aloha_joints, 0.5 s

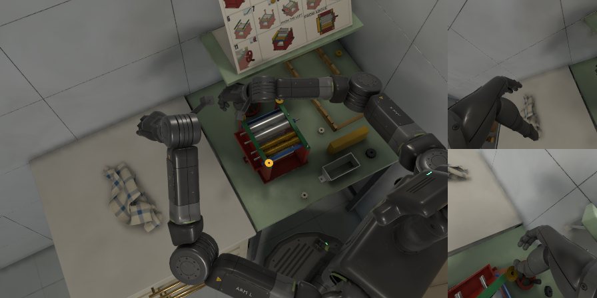R joints 72 29 -68 81 48 -72 42, 614 -125 149, 0 0 -100, 99 14 0, 30, tips 16 26 124, 24 71 126, 6 71 125, -10 40 66, -22 39 59. L joints 89 22 -47 76 49 -103 36, 596 153 387, 0 0 -100, -100 0 0, 96, tips 15 12 123, 21 -106 124, 4 -106 125, -13 -107 122, -28 -104 102. Torso joints 380. Base. Camera 148 379 1329, 30 -29 -91, -75 -67 -3
[1.558, 0.379, -0.825, 1.325, 0.851, -1.792, 0.627, 1.00, 0.015, 0.012, 0.123, 0.021, -0.106, 0.124, 0.004, -0.106, 0.125, -0.013, -0.107, 0.122, -0.028, -0.104, 0.102, 1.259, 0.500, -1.183, 1.418, 0.839, -1.251, 0.732, 0.31, 0.016, 0.026, 0.124, 0.024, 0.071, 0.126, 0.006, 0.071, 0.125, -0.010, 0.040, 0.066, -0.022, 0.039, 0.059, 0.380, 0.000, 0.000, 0.000]

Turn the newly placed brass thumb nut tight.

[1.557, 0.380, -0.824, 1.329, 0.852, -1.793, 0.628, 1.00, 0.015, 0.012, 0.123, 0.021, -0.106, 0.124, 0.004, -0.106, 0.125, -0.013, -0.107, 0.122, -0.028, -0.104, 0.102, 1.232, 0.575, -1.172, 1.538, 0.837, -1.278, 0.765, 0.39, 0.014, 0.018, 0.125, 0.024, 0.071, 0.125, 0.006, 0.071, 0.125, -0.010, 0.040, 0.065, -0.021, 0.039, 0.059, 0.380, 0.000, 0.000, 0.000]
